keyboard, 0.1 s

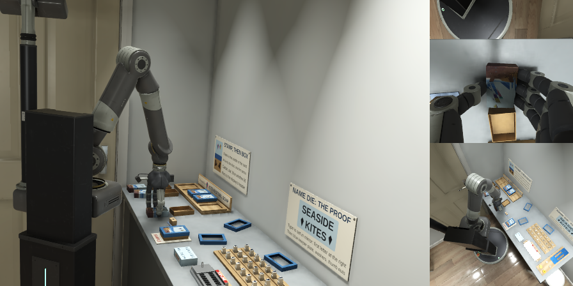R -207 625 1713, 0 100 3, -31 -3 95, 53, tips 0 -39 176, 30 37 178, 0 37 178, -30 37 178. Base. Camera 658, 1 18 98, 100 -7 0

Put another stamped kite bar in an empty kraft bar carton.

> r5 x15
